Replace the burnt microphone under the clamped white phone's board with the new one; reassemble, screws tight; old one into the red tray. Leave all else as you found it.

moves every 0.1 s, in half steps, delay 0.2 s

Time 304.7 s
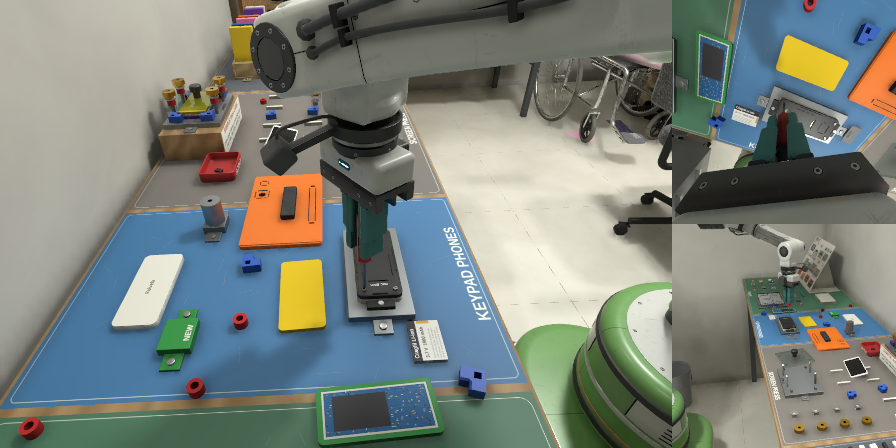C537 R506578341500600500459500591015e558492283

R500490500500474500500
R500492500500420500500
R499498502500390500500
R499500502500382500500
R500500500500380500500
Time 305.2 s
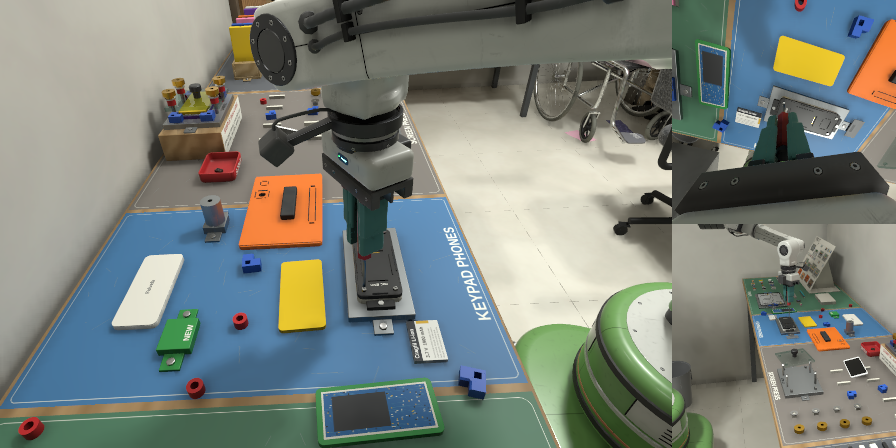C537 R506576341500600500432500574015e561496283

R500500500500380500500
R500500500498380499500
R497500500498380499500
R498500499500380500500
R500500500500380500500
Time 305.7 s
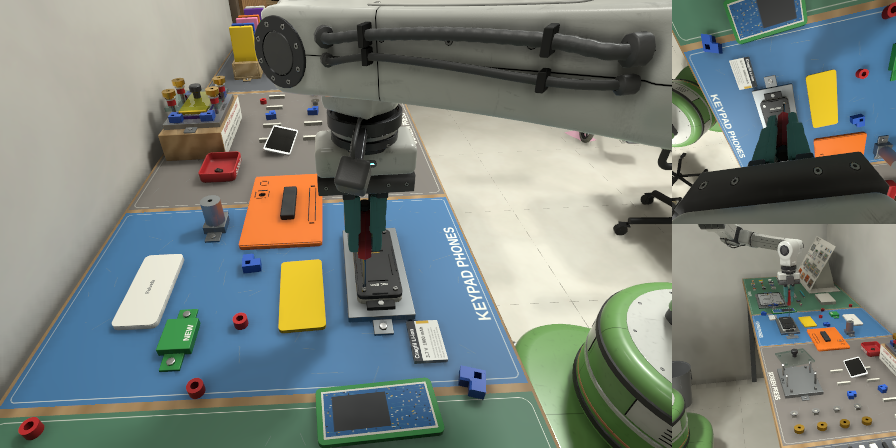C537 R506576341500600500403500475015e567510286

R500498500500380500500
R500500500500380500500
R500500500500380500500
R500500500498380499500
R500500500498382499500
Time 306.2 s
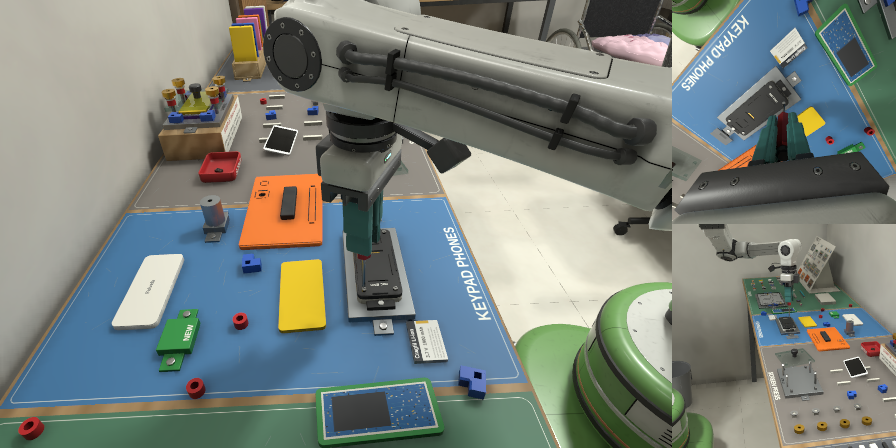C537 R505576341500600501477501403015e573526293

R501500498500382500500
R500500500500380500500
R500500500500380500500
R502500501498380499500e507550552
R502498501498380499500e503526530
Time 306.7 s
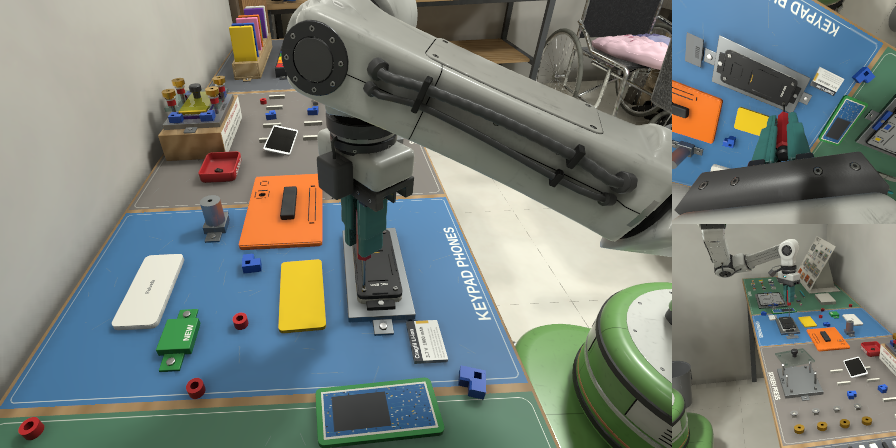C537 R505576341500600501575500434015e577543307

R500500500500380500500e501508508
R500500500499382502500e503500500
R500502500500416500500e504496495
R500506500500462500500e503492490
R501508498
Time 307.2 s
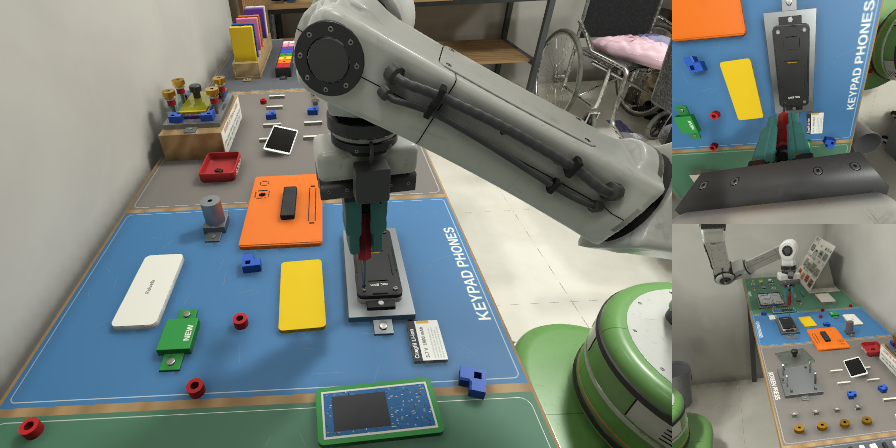C537 R506577341500600500596500527015e578546311

R502504501
hold
hold
R500502500500548500500e496472472
R500502500500596500500
